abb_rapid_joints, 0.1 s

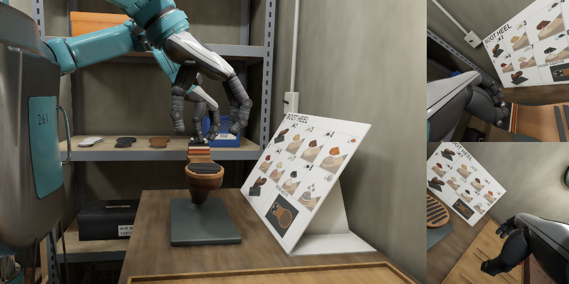R joints 106 62 -83 137 -111 91 -101, 415 -230 267, 0 0 -100, 100 -10 0, 69, tips 15 5 124, 21 89 126, 4 89 125. L joints 120 18 -114 109 75 -88 125, 485 100 204, 1 -1 -100, -82 -58 0, 19, tips 15 -29 124, 24 -64 125, 6 -64 125. Torso joints 344. Base. Camera 308 -702 314, 24 96 -15, 97 -24 2
T_ROB_R: MoveAbsJ [106.4,62.5,-82.8,137.3,-110.9,91.2,-101.1], vmax, fine, tool0;
T_ROB_R: g_MoveTo 69.2;
T_ROB_R: Set_thumb [15.3,4.5,124.2];
T_ROB_R: Set_index [20.7,88.8,125.6];
T_ROB_R: Set_middle [3.7,88.7,125.4];
T_ROB_L: MoveAbsJ [119.9,18.1,-114.2,109.2,75.3,-87.8,125.2], vmax, fine, tool0;
T_ROB_L: g_MoveTo 19.3;
T_ROB_L: Set_thumb [15.3,-29.5,124.0];
T_ROB_L: Set_index [24.0,-63.7,124.8];
T_ROB_L: Set_middle [5.9,-63.8,124.9];
Set_torso [343.9];
Set_base [0.0,0.0,0.0];

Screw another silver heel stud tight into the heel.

T_ROB_R: MoveAbsJ [106.3,62.5,-82.9,137.3,-111.0,91.1,-101.1], vmax, fine, tool0;
T_ROB_R: Set_thumb [15.8,4.3,124.2];
T_ROB_R: Set_index [20.7,89.0,125.6];
T_ROB_R: Set_middle [3.8,88.0,125.5];
T_ROB_L: MoveAbsJ [117.6,10.3,-113.4,96.4,87.5,-98.8,142.0], vmax, fine, tool0;
T_ROB_L: g_MoveTo 19.1;
T_ROB_L: Set_thumb [15.3,-29.5,124.4];
T_ROB_L: Set_index [24.0,-63.2,124.8];
T_ROB_L: Set_middle [5.9,-63.9,124.9];
Set_base [-0.1,0.1,0.0];
